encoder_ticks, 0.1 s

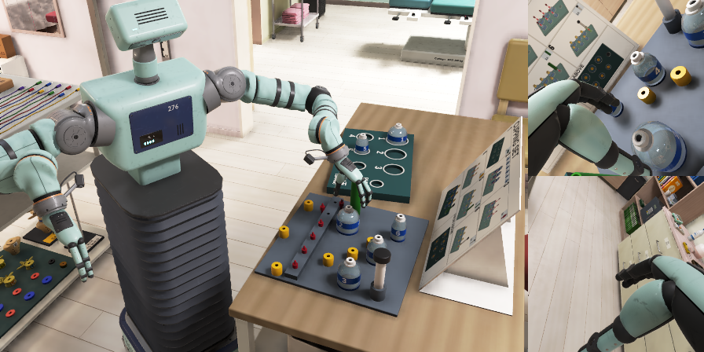R joints 14 86 11 127 100 -92 68, 428 -365 232, 0 0 -100, 100 0 0, 81, tips 13 -10 103, 18 89 104, 3 90 105. L joints 32 69 -23 117 72 -97 91, 498 346 117, 0 0 -100, -95 -30 0, 76, tips 12 5 105, 20 -84 106, 6 -83 105. Torso joints 240. Base. Camera 1306 -507 925, -69 48 -53, 59 81 -3
2203,3028,2168,3489,3185,1002,2824,81,13,-10,103,18,89,104,3,90,105,2416,2839,1787,3383,2872,944,3080,76,12,5,105,20,-84,106,6,-83,105,240,0,0,2048

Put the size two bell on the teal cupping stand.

2204,3028,2167,3489,3185,1002,2825,81,13,-10,103,18,89,104,3,90,105,2402,2827,1781,3377,2844,962,3073,76,12,5,105,20,-84,106,5,-84,105,240,0,0,2048
